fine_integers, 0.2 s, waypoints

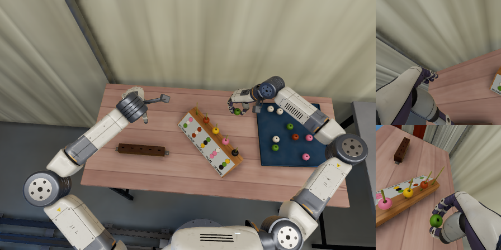R 571 -299 157, -15 2 -99, 67 74 -9, 24, tips 14 26 125, 25 64 126, 7 66 125, -10 43 57, -22 42 51. L 615 91 306, 0 0 -100, -100 0 0, 96, tips 15 12 123, 21 -106 124, 4 -106 125, -13 -107 122, -28 -104 102. Base. Camera 128 25 1151, 40 -9 -91, -25 -97 -2
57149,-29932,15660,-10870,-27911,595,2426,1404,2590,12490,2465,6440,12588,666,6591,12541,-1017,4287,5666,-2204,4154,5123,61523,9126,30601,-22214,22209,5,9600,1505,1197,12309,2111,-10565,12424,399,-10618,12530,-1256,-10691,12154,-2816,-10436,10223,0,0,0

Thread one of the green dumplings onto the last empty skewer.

61562,-21408,19582,-9894,-28286,672,975,1704,3688,12190,2336,5757,12484,648,6283,12425,-1043,4340,5615,-2176,4152,5108,61526,9018,30583,-22217,22214,-1,9600,1504,1197,12309,2112,-10565,12424,399,-10618,12530,-1256,-10691,12154,-2816,-10436,10223,-29,-61,2
